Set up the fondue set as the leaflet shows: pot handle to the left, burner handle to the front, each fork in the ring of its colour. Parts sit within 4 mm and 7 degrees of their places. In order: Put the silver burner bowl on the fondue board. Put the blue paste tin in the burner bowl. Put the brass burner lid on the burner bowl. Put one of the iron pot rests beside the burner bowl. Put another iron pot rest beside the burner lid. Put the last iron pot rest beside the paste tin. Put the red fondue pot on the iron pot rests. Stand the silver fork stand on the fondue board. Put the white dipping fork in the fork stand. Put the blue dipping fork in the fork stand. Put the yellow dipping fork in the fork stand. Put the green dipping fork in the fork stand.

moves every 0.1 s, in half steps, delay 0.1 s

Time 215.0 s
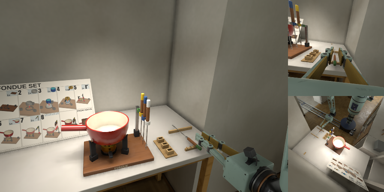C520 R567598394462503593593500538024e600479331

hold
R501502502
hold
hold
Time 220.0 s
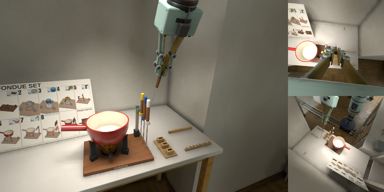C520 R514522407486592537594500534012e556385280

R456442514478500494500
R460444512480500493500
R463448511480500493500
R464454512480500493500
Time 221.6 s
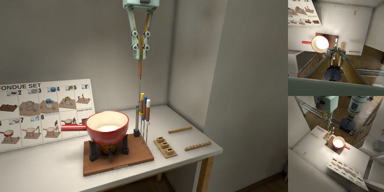C520 R496510411501600498595500532012e539423303

hold
R500502500
R503506501
R503510501
R501510502
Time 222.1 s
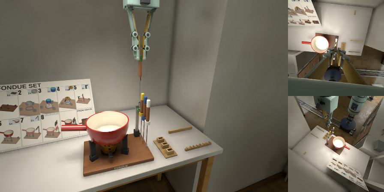C520 R496512412501600498595500532012e539423304

R500510500
R500510500
R500510500
R500512500
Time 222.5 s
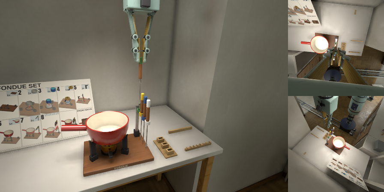C520 R496514412501600498595500532012e539424304

R500510500
R500506500
hold
hold
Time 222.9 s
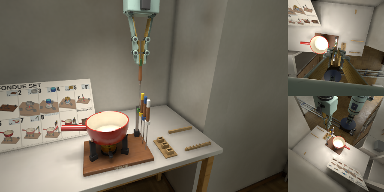C520 R496515412501600498595500532012e539424304

R500524500
R500552500
R500570500
R499568498
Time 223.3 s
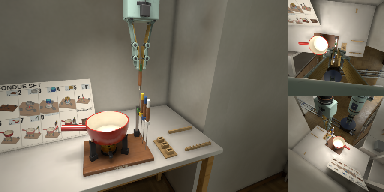C520 R496525411501600497595500532012e539426305

R501564497505500502500
R500564496507500501500
R502556495507500501500
R500546496507500501500
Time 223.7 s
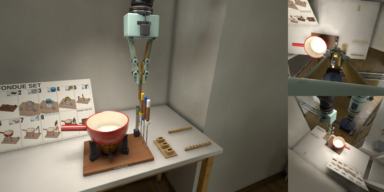C520 R497539411501600500595499532012e539425304

R501532497
R499520498
R500512500
hold
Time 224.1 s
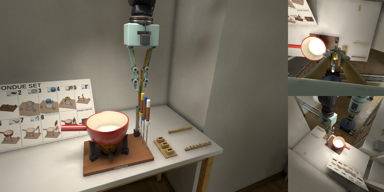C520 R497544410500600502595499532012e538424304

R500502500
hold
hold
hold
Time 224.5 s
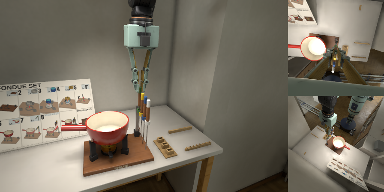C520 R497544410500600502595499532012e538425304

R500508500
R499516498
R500518500
R500514500
R500508500
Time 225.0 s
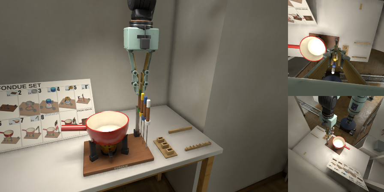C520 R497548410500600502595499532012e538426305

hold
hold
hold
hold
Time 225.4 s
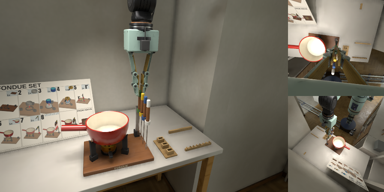C520 R497548410500600502595499532012e538426305

R500500500500500500514
hold
hold
hold
hold
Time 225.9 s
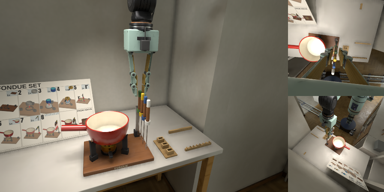C520 R497548410500600502595499532027e538426305

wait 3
R500478500500500500504
R500454496500500500510
R507436484
R510436472500500500506
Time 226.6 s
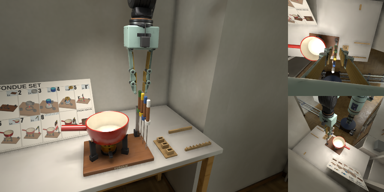C520 R497542409500600502595499532037e539420302

R516430461
R517426456500500500505
R516432459
R514444466
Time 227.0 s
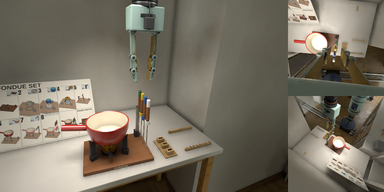C520 R500527401499600504595499532048e543404292

R510462477
R507476484
R503488490
R502496495497500499503
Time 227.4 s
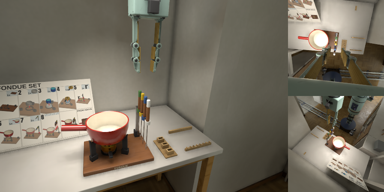C520 R502519396499600504595499532048e544399289

R500502500497500499503
R501502502497500499503
R501500502498500501503
R500500500
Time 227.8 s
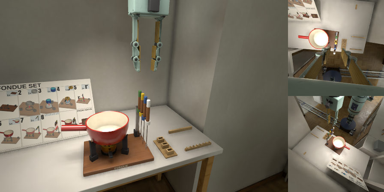C520 R502519396500600502595499532051e544400289

R500500500500500500500
hold
hold
hold
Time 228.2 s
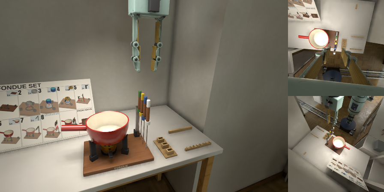C520 R502519396500600502595500532051e544400289

hold
hold
hold
hold
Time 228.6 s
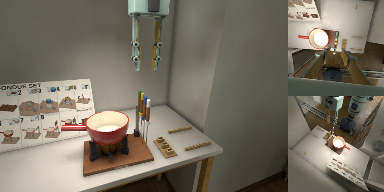C520 R502519396500600502595500532051e544400289

hold
hold
hold
hold
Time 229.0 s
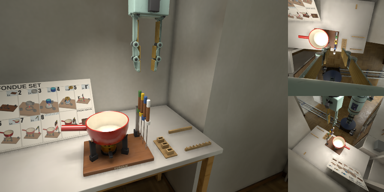C520 R502519396500600502595500532051e544400289

done
